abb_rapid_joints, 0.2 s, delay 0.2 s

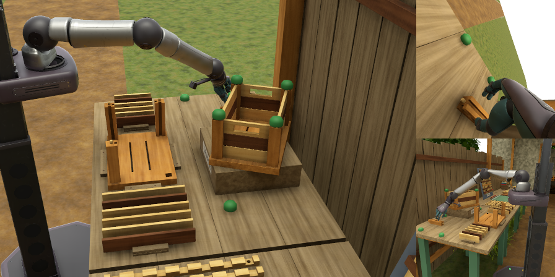R joints 28 88 44 54 -5 26 -110, 752 2 72, 40 -11 -91, 27 96 0, 49, tips 15 15 124, 24 79 125, 7 79 125, -10 40 66, -21 39 60. Torso joints 838. Base. Camera -93 -1647 977, 36 78 -51, 91 -42 1
MoveAbsJ [28.0,88.2,44.5,54.2,-5.3,25.7,-109.6], vmax, fine, tool0;
g_MoveTo 48.6;
Set_thumb [15.2,14.9,124.1];
Set_index [23.9,78.6,125.4];
Set_middle [6.6,78.5,125.2];
Set_ring [-9.7,40.0,65.8];
Set_little [-20.9,38.7,59.8];
Set_torso [837.5];
Set_base [0.0,0.0,0.0];

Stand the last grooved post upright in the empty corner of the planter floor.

MoveAbsJ [27.8,89.9,44.8,52.9,-5.5,25.6,-110.5], vmax, fine, tool0;
g_MoveTo 48.9;
Set_thumb [15.0,14.3,124.0];
Set_index [23.9,78.5,125.4];
Set_middle [6.9,78.0,125.3];
Set_ring [-9.7,40.2,65.5];
Set_little [-20.7,38.7,59.9];
Set_base [-0.1,-0.1,0.0];
